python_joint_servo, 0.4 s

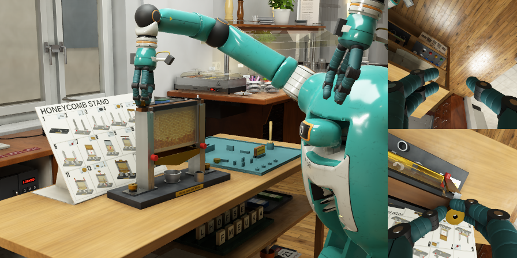R joints 130 68 -105 72 -57 89 157, 549 -277 287, 9 10 -99, 63 77 13, 11, tips 0 -15 144, 12 4 142, -12 21 147. L joints 113 97 -55 109 -63 106 110, 375 325 365, 26 -10 -96, 44 90 3, 38, tips 0 28 146, 12 -27 146, -12 -27 147. Torso joints 469. Base. Camera 1004 1061 480, -41 -89 -19, -91 41 0
right.servo_j([2.274, 1.179, -1.832, 1.258, -0.993, 1.545, 2.732])
right.gripper.move(0.011)
right.move_thumb(0.000, -0.015, 0.144)
right.move_index(0.012, 0.004, 0.142)
right.move_middle(-0.012, 0.021, 0.147)
left.servo_j([1.968, 1.698, -0.967, 1.898, -1.093, 1.844, 1.919])
left.gripper.move(0.038)
left.move_thumb(0.000, 0.028, 0.146)
left.move_index(0.012, -0.027, 0.146)
left.move_middle(-0.012, -0.027, 0.147)
torso.move(0.469)
base.move(0.000, 0.000, 0.000)

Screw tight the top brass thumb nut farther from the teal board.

right.servo_j([2.272, 1.172, -1.838, 1.230, -0.993, 1.546, 2.766])
right.gripper.move(0.013)
right.move_thumb(0.000, -0.017, 0.144)
right.move_index(0.012, 0.007, 0.143)
right.move_middle(-0.012, 0.023, 0.147)
left.servo_j([1.968, 1.691, -0.969, 1.895, -1.096, 1.845, 1.921])
